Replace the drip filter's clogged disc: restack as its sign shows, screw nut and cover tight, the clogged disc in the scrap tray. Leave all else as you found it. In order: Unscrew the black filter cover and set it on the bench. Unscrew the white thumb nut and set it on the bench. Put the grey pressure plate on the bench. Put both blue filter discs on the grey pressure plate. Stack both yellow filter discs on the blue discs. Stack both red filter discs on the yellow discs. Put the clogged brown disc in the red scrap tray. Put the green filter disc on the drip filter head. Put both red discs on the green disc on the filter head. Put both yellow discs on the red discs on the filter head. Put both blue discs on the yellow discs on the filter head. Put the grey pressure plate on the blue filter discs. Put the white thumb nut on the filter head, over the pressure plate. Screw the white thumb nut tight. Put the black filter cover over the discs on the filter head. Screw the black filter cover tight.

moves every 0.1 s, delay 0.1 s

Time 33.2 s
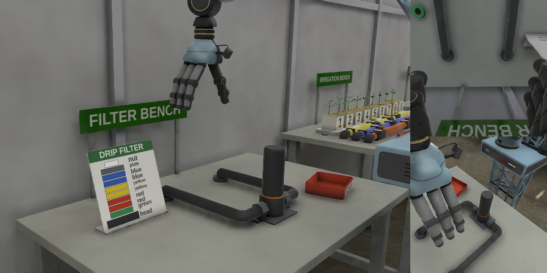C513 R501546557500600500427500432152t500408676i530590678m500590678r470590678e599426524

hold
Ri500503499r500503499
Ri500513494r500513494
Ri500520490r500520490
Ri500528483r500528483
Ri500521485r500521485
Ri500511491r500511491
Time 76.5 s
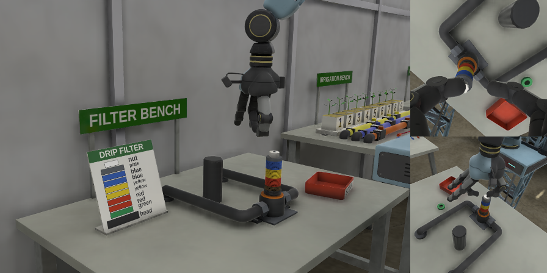C513 R539563521500600500505500600030t500471658i530623659m500524660r470624658e617412495

R512501492500542500500
R511501493500542500500
R510502494500541500500
R510503494499541500500i500502498
R509503494499541500500
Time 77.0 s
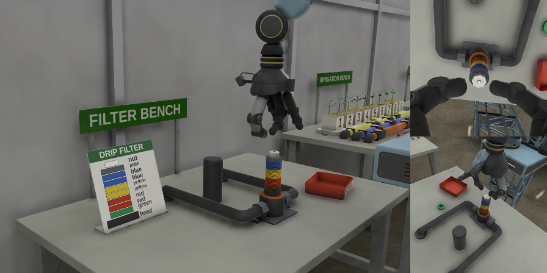C513 R545564517500600500574500567030t500472658i530623658m500525660r470624658e621411491

R508502495500539500500
R506502496500535500500
R504502498500529500500
R502501499500521500500
R501501500500513500500
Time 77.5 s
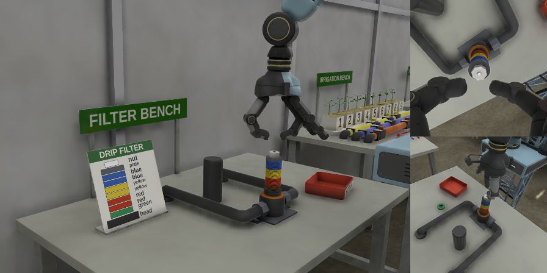C513 R548566515500600500600500509030t500472658i530623659m500525660r470624658e622410489

hold
R500500500
hold
R500500500500500500500
R500501500500503500500
R500503500500509500500
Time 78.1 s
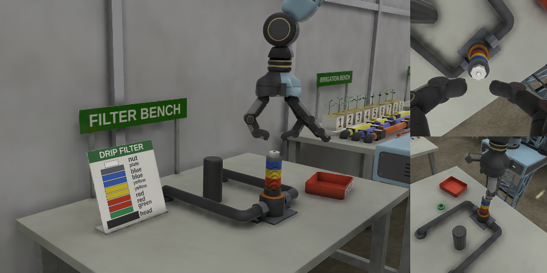C513 R548566515500600500600500500030t500472658i530623659m500525660r470624658e621410489

R500504500500513500500
R500505500500512500500
R501505500500510500500
R501505499500509500500
R500505499500508500500
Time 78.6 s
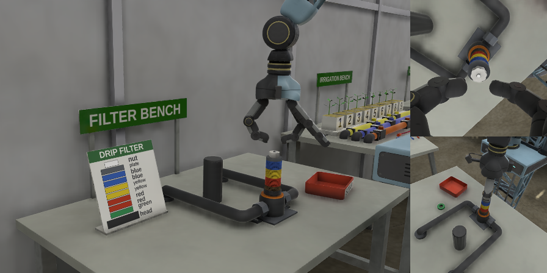C513 R548568515500600500598500480030t500472658i530623659m500525660r470624658e619411488

R500505500500508500500e491503490
R500505500500508500500e489503483
R500505499500508500500e489504482
R500509500500506500500e487505485
R501513501500504500500e484507488
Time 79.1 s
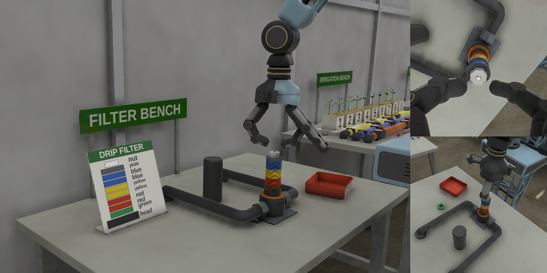C513 R548571514500600500594500466030t500472658i530623659m500525660r470624658e614413481

R500511500e488505492
hold
hold
hold
R501500500t500501500i500502498m500499500
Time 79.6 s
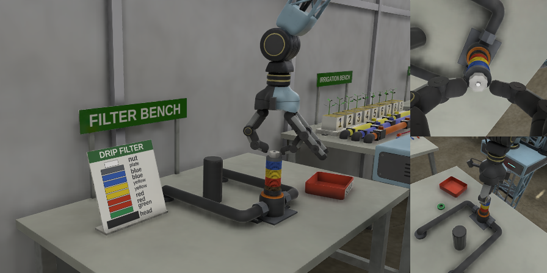C513 R548574514500600500593500464030t500472658i530623659m500525660r470624658e610414479

Rt500505500m500495500e499500497
Rt500508500m500492500
Rt500510500m500490500
Rt500501499i500502498m500497498
Rt500506496i500499500m500489493r500498502
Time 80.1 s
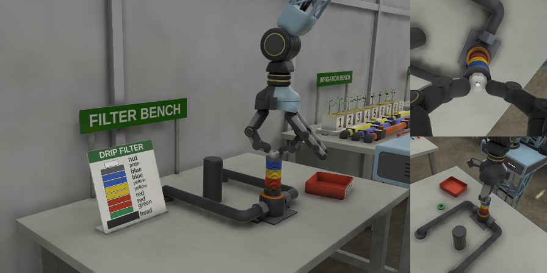C513 R548574514500600500593500464018t500477659i530622659m500519661r470624658e610414479

Rt500513492i500496503m500478486r500494505
R501500501t500517489i500494505m500473482r500491507
Ri500495504r500491507
R501500501500498500500t500520489i500496503m500471482r500492506
R501499501500488499500i500496503r500492505
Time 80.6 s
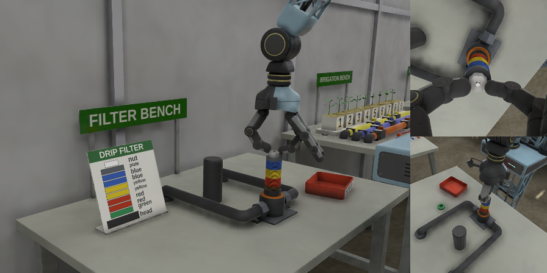C513 R548574514500600500594500465018t500477658i530613667m500519660r470613666e610414479

R501500501500476499500i500496503r500492505
R501500501500465500500m500471480r500492505
R501500501500457500500i500498501r500492505
R501500501500454500500
R500500502500453500500
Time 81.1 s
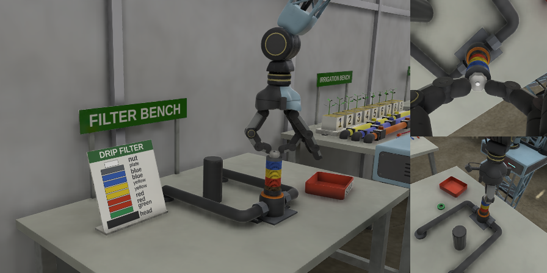C513 R548574515500600500596500529018t500478658i530608670m500519660r470601674e612413483

R500500502500453499500i500497502r500498501
R500500502500454499500i500495503
R500500501500454500500
R499500501500454500500
R499500501500454500500t500519488i500498501r500499500
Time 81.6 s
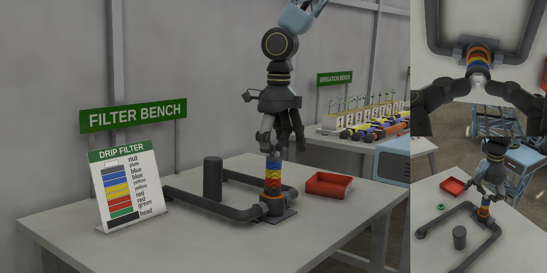C513 R548574515500600500547500588018t500478658i530603673m500519660r470600675e613413489

R499500501500454500500
R499500501500454500500i500498501r500498501
R499500501500454500500r500497501
R499500500500454500500
R499500500500454500500
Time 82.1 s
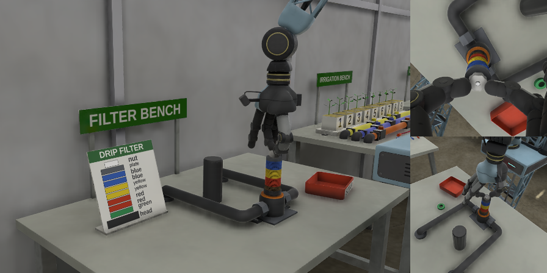C513 R548574515500600500464500593018t500478658i530601674m500519660r470596676e615413494

R499500500500454500500
R499500500500454500500
R499500499500454500500
R499500499500454500500
R499500499500454500500
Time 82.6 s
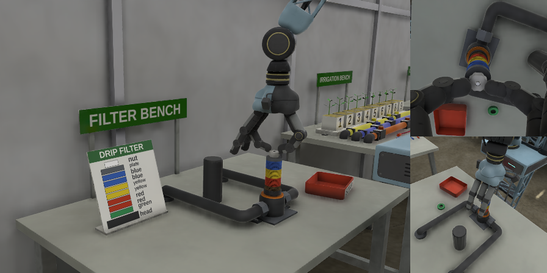C513 R548574515501600500403501525018t500478658i530601674m500519660r470595676e616413498

R499500499500454500500
R500500499500454500500
R500500499500454500500
R500500499500454500500
R501500499500454500500
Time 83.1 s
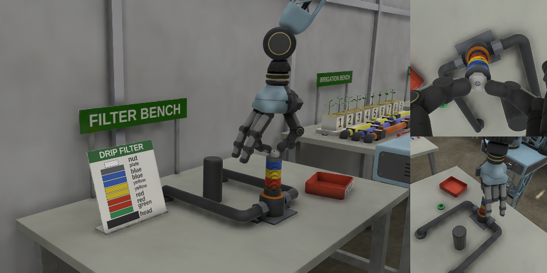C513 R548574515501600500414501450018t500478658i530601674m500519660r470595676e617413503

R501500499500454500500
R501500499500454500500
R501500499500454500500
R501500499500454500500
R501500500500454500500e502501507
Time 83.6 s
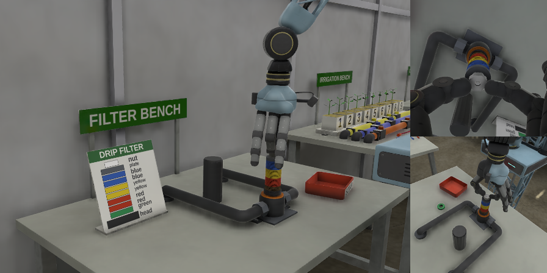C513 R548574514500600501491501400018t500478658i530601674m500519660r470595676e619413508

R502500500500454500500
R502500500500454499500
R502500501500454499500
R502500501499454500500
R502500501499454500500
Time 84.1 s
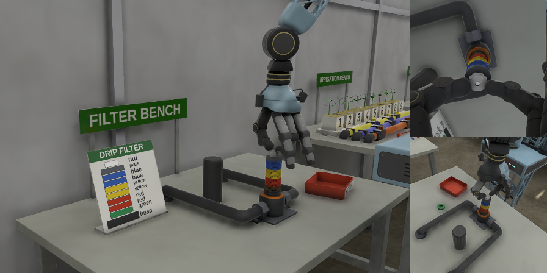C513 R548574514500600501563500423018t500478658i530601674m500519660r470595676e620414513

R501500501500455500500
R501500501500461500500
R501500501500470500500
R501501501500483499500
hold
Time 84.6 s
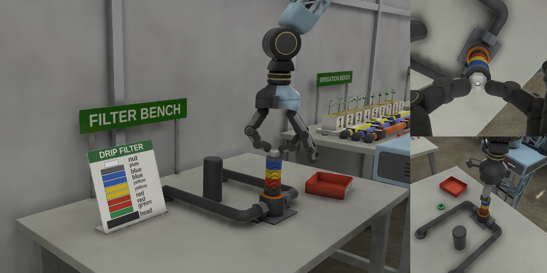C513 R548574514500600500599500483018t500478658i530601674m500519660r470595676e622415519

R501501501500500500500
hold
hold
Rt500515491i500499500m500477487r500499500
R501500501500502499500t500505497m500491496r500499500
Rt500499500i500501500m500500501r500501500
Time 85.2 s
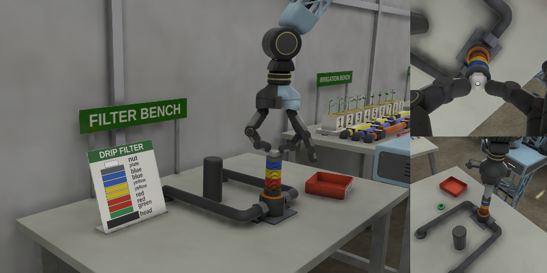C513 R548574514500600500599500484018t500477658i530600674m500518660r470595676e622415519

R501501501500500500500m500501500r500501500
Rt500499500m500502500
R500500501500503500500t500498500i500499500
R500500500500515500500t500496500m500504500
R500500500500529500500t500494500i500508495m500506500r500509495
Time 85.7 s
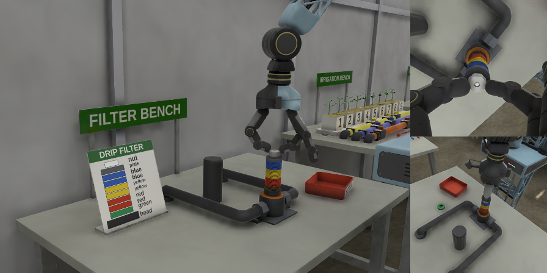C513 R549574515500600500597500475022t500475658i530601674m500520661r470596676e622415519

R500500499500539500500t500496500i500514491r500517491
R499499500500545500500t500498500i500518488r500520488
R499499500500546500500r500516489
R500500500500546500500i500510492r500512491
R500500500500546500500t500501500i500506495r500508493
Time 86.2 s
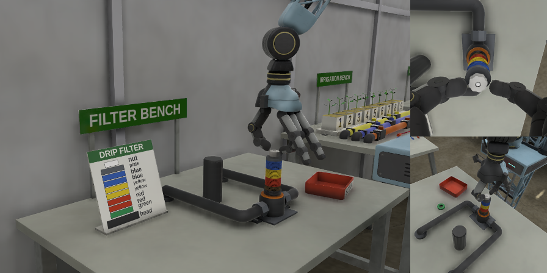C513 R548574515501600500556500417031t500471658i530619662m500525661r470617663e620414512

R500500500500545500500i500504496r500505495
R499500500500545500500
R499500500500545500500i500502498r500502498
R500500500500545500500i500505496
R500500500500545500500
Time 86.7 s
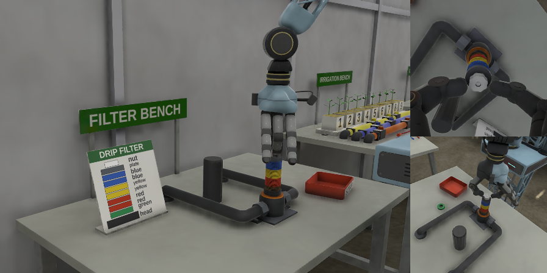C513 R548574515500600500467500406030t500472658i530623659m500526661r470624657e618413507

R500500500500546500500i500502498
R500500500501546500500
R500500500501545500500
R500500500500545500500
R500500501500545500500
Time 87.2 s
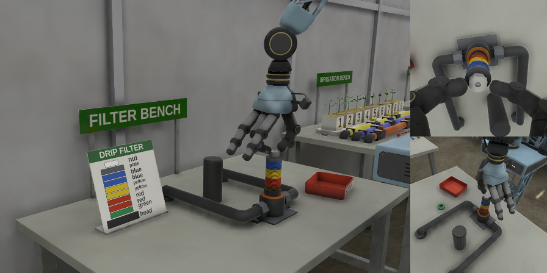C513 R548574514500600500410501455030t500472658i530625657m500526661r470624657e617413502

R500499501500545500500
R500499500500545501500
R500500500500545501500
R501500500500545500500
R501500500500545500500
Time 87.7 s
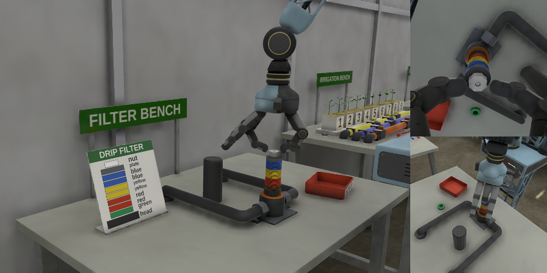C513 R548574515500600500408500538030t500472658i530625657m500526661r470624657e616412497

R500500500500545500500
R500500500500545500500
R500500500500546500500
R501500500500545500500e497500488
R501500500500545500500
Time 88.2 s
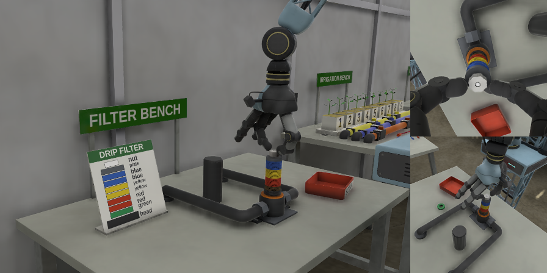C513 R548574515500600500468500595030t500472658i530625657m500526661r470624657e615412493

R500500500500545500500
R500500500500545500500
R500500500500545500500
R501500500500545500500
R500500500500545500500
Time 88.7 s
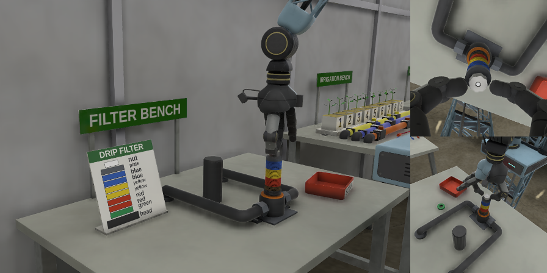C513 R548574515500600500557500582030t500472658i530625657m500526661r470624657e613413488

R500500500500545500500
R500500499501546500500
R501500499500546500500
R501500500500543500500
R500500501500539500500
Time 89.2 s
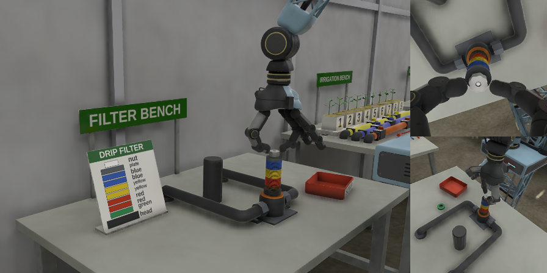C513 R548574515500600500599500512030t500472658i530625657m500526661r470624657e612413483

R499500500500530500500
R500500499500516500500
hold
hold
R500499501500500500500t500501500m500498500
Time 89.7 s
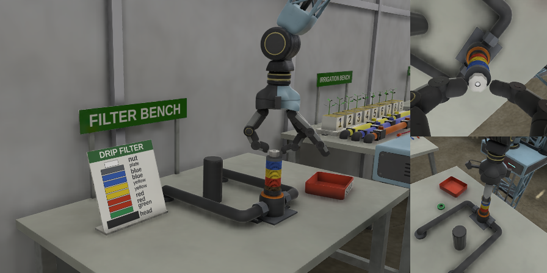C513 R548574515500600500599500483030t500472658i530625657m500526661r470624657e611414481

R500499501500501500500t500505500m500495500
Rm500494500
Rt500504500m500494500
Rt500503500m500494500
R501500500500498500500t500503500
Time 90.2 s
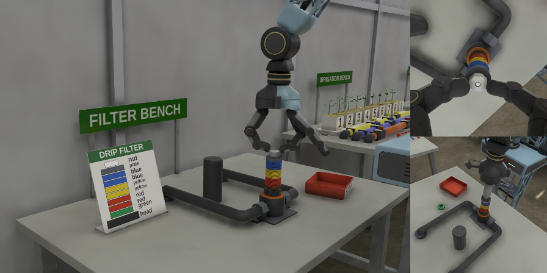C513 R548574515500600500598500482019t500477658i530625657m500519661r470624657e611413481

R500500500500485500500t500499499m500498499
R500500500500471500500t500502497i500498502m500494496r500498502
R500500501500461500500t500503497i500495504m500493496r500497503
R500500501500457500500t500504498m500493497r500496503
R499500501500455500500i500496503m500492497r500495504
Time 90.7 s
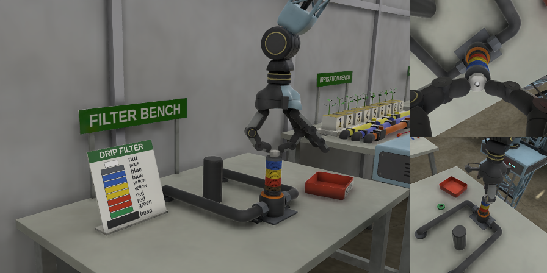C513 R549574515500600500596500527018t500476658i530621660m500518660r470623659e613413484

R499500501500454500500t500505498i500496503r500495504
R499500501500455500500i500495504m500491496
R499500501500455500500t500506498i500495504m500490496r500496503
R499500501500455500500t500506497i500496503m500489495r500495504
R499500501500454500500t500507497i500497502
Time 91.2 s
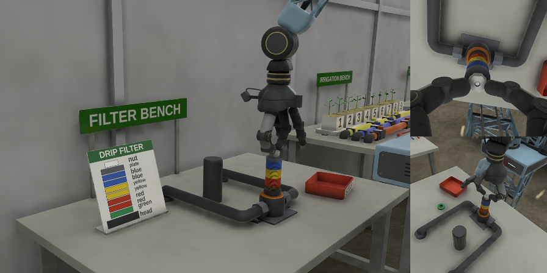C513 R548574515500600500535500594018t500476658i530614665m500518661r470615664e614413489

R499500500500454500500i500497502m500488494r500496503
R499500500500455500500t500508496i500497502m500487493r500496503
R499500500500455500500i500496502r500496503
R499500500500455500500t500509496i500496503m500486493r500496502
R499500500500455500500i500496502m500485492r500496502
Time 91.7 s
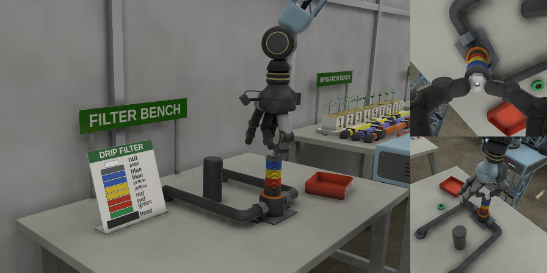C513 R548574515500600500460500592018t500476658i530610668m500518661r470610668e615412494

R500500500500455500500t500510495i500496502r500497502
R500500500500454500500i500496502m500484491r500497502
R500500500500454500500t500511495i500497502m500483491r500496502
R500500500500455500500t500511494i500496502m500482490r500496502
R500500500500455500500t500512494i500496503r500496502
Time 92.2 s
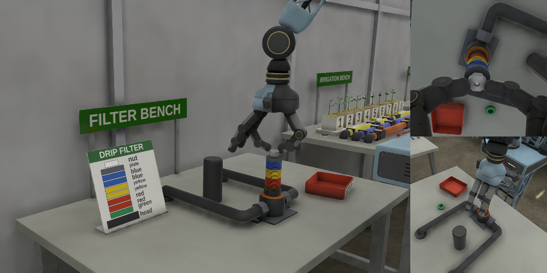C513 R548573515500600500405500530018t500476658i530604671m500518661r470604672e616412498

R500500500500455500500i500495503m500481489r500496502
R501500500500455500500i500495503r500495503
R501500500500455499500i500495502r500495503
R501500500500454499500i500496502r500496502
R501500500499454500500i500497501m500481489r500497501
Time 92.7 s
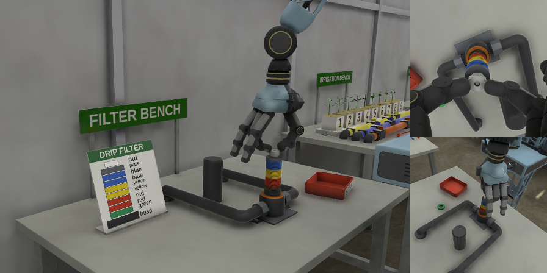C513 R548573514500600501419501441018t500477658i530597675m500518661r470597675e618413502

R501500500499455500500t500511494m500482490r500498501
R501501500500455500500
R501501500500455500500
R501501501500455500500r500499500e501501506
R501501501500454499500m500483490
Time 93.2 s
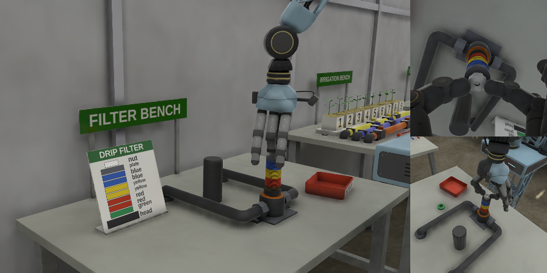C513 R548573514500600500491500400018t500477658i530595676m500518661r470595676e619413507

R501501501500454499500
R501501501500455500500
R501501501500455500500
R501501501500454500500m500481490
R501501501500453500500
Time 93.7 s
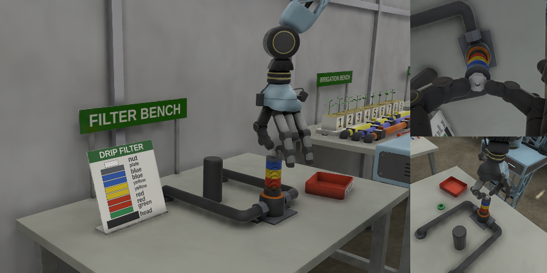C513 R548573514500600500569500428018t500477658i530595676m500518661r470594676e621414512

R501501501500455500500
R500501501500459499500
R500501501500468500500
R500501501500484500500
R500501501500496500500
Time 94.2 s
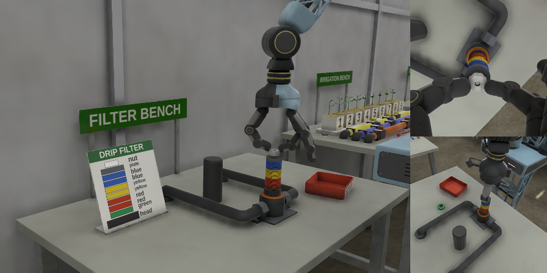C513 R548573515500600500598500483018t500477658i530595676m500518661r470594676e622415518

hold
hold
R500501501500500500500t500507496m500488494
Rt500501499m500498499
Rt500499500m500501500e500501504
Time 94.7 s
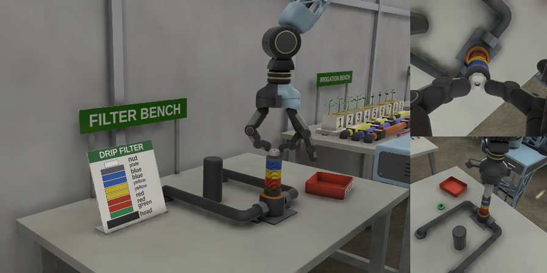C513 R548573515500600500599500485018t500477658i530595676m500518661r470594676e622415519

hold
R500500501500501500500t500498500m500502500
R500500499500503500500
R500500499500515500500t500495500m500505500
R500500500500529500500t500495500i500514493m500507500r500514493
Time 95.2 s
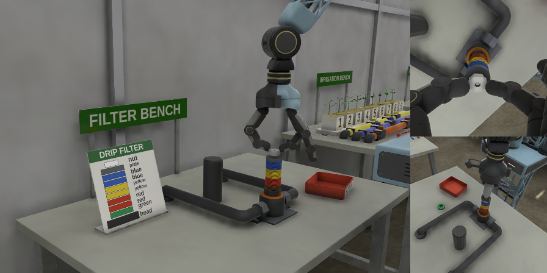C513 R549573515500600500595500469025t500474658i530595676m500522661r470595676e622415519

R500500500500539500500t500497500i500517491m500505500r500517491
R500500500500545500500t500499500i500517490r500517490
R500500500500547500500i500516489m500501499r500516489
R499500500500546500500i500513490r500513490
R499500500500545500500i500509493r500510492
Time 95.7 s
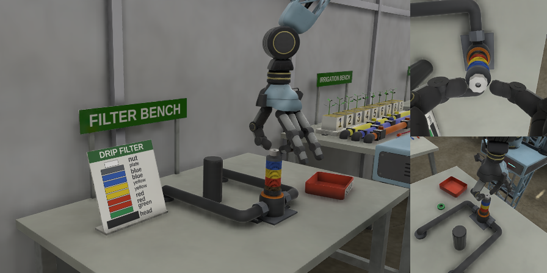C513 R548573515500600500549500413031t500472658i530620661m500526660r470619662e620414512

R500499500500545500500
R500499500500545500500i500502498
R500500500500545500500
R499501500500545500500
R500500500500545500500i500501499
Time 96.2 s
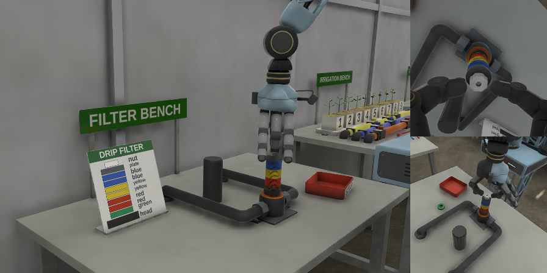C513 R548573515500600500467500406031t500472658i530624657m500526660r470624657e619413506

R500499500500546500500
R500500500500546500500
R500500500500545500500
R500500500500545500500
R500500500500545500500
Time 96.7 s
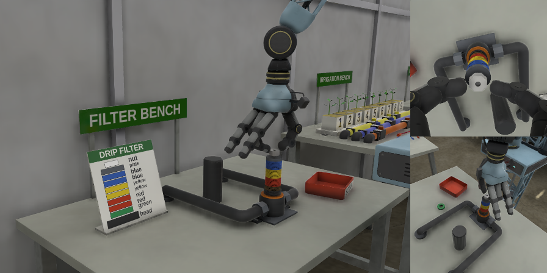C513 R548573515500600500404500471031t500472658i530624657m500526660r470624657e618412502

R500500501500545500500
R500500501500545500500
R501499500500545500500
R501500500500545500500
R500500500501545500500
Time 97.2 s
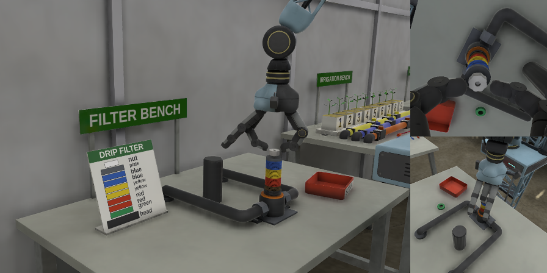C513 R548573515500600500415500553031t500472658i530624657m500526660r470624657e617412498

R500500500500546500500
R500500500500545500500
R501500500500545500500
R500500500500545500500
R500500500500545500500
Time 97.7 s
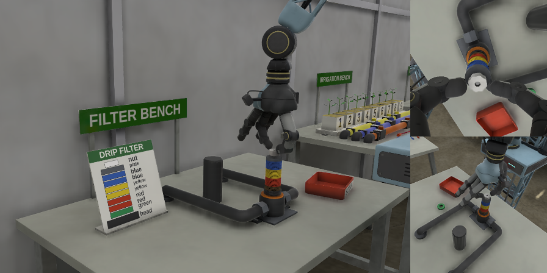C513 R548573515500600500476500597031t500472658i530624657m500526660r470624657e615412494

R501500500500545500500
R501500500500545500500
R500500500500545500500
R500500500500546500500
R500500500501546500500
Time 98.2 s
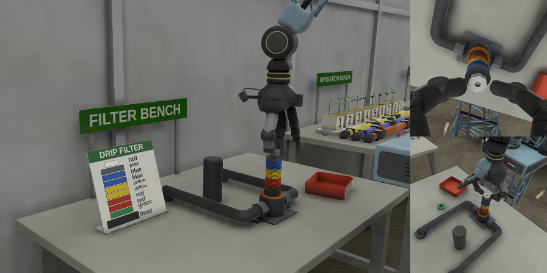C513 R548573515500600500564500577031t500472658i530624657m500526660r470624657e614412489

R501499499501545500500
R500500499500545500500
R500500500500545500500
R500500500500543500500
R500500500500539500500e497502488
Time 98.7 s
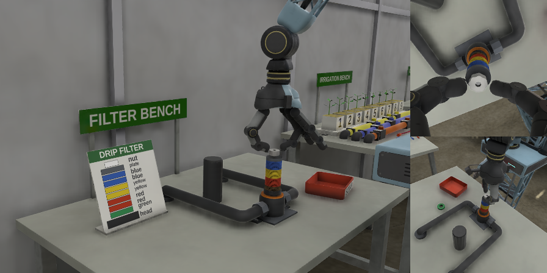C513 R548573515500600500600500505031t500472658i530624657m500526660r470624657e613413484

R500500500500531500500
R500500500500516500500
hold
hold
hold
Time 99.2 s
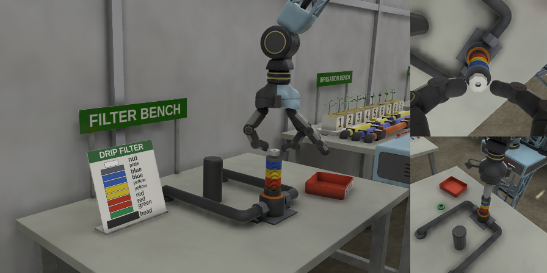C513 R548573515500600500599500484031t500472658i530624657m500526660r470624657e612413482

R501500500500500500500t500503500m500497500
R501500500500501500500t500507500m500494500
Rt500510500m500491500
Rt500504500m500495500
Rt500498499m500495500
R501501500500498500500t500502497i500498502m500493496r500498501
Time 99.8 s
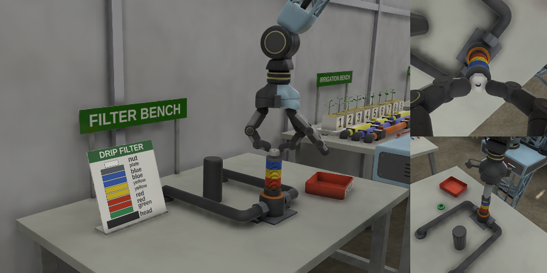C513 R548573515500600500598500483018t500477659i530624657m500519660r470624657e612413482

R501501500500486500500t500510494i500493506m500483490r500493506
R500500501500471500500t500517490m500474483r500492506
R500500501500461500500t500518490i500492506m500473482r500492506
R500500501500457500500t500520489i500492506m500471481r500492506
R500500501500455500500t500519490i500492506m500472482r500492505
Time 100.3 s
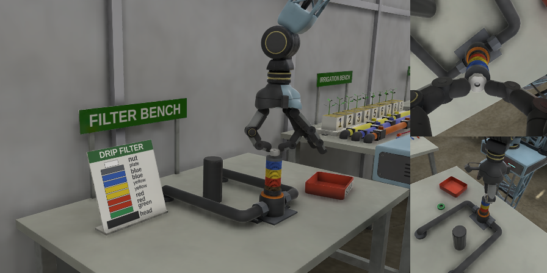C513 R548573515500600500596500527018t500477658i530616664m500518660r470615664e613413485

R500500501500454500500t500518490i500492505m500472483r500492505
R500500501500454500500t500517491i500492505m500474484r500492505
R500500501501455500500t500516491i500492505m500475485r500492505
R500500501501455500500t500515492i500492505m500477486r500492504
R500500501500455500500t500514492i500493504m500479487r500492504
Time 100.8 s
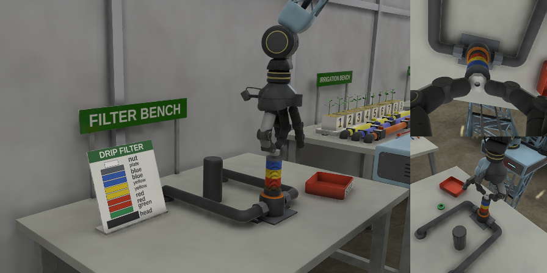C513 R548573515500600501535499594018t500477658i530603673m500518660r470602673e615412490

R500500500500455500500t500513493m500479488r500493504
R500500500500454500500m500480488
R500500500500454500500i500498501
R500501500500455500500m500480489
R500501500500455500500m500481489
